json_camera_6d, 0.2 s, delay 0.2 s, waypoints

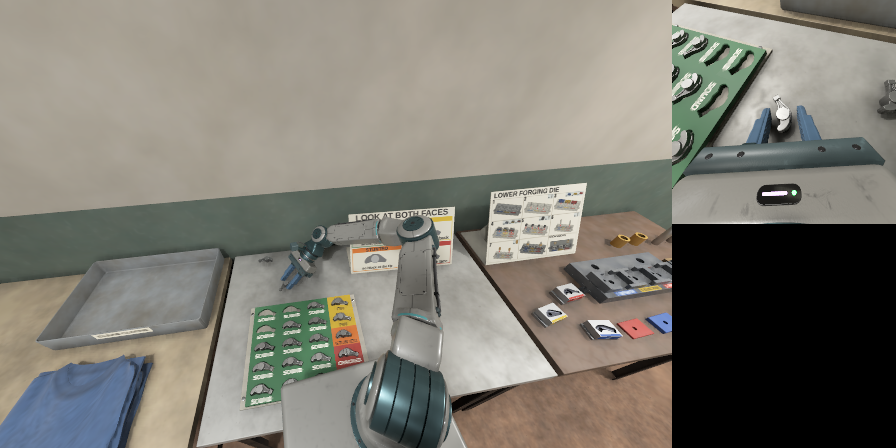R -186 221 892, -62 78 10, -59 -55 60, 36. Base. Camera 787, 0 -73 -68
{"arm": {"position": [-0.186, 0.221, 0.892], "rotation": [-0.518, -0.310, -0.797, -0.588, -0.548, 0.596], "gripper": 0.036}, "base": [0.000, 0.000, 0.000]}

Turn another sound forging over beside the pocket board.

{"arm": {"position": [-0.186, 0.221, 0.892], "rotation": [-0.504, -0.324, -0.800, -0.586, -0.552, 0.593], "gripper": 0.018}, "base": [0.000, 0.000, 0.000]}
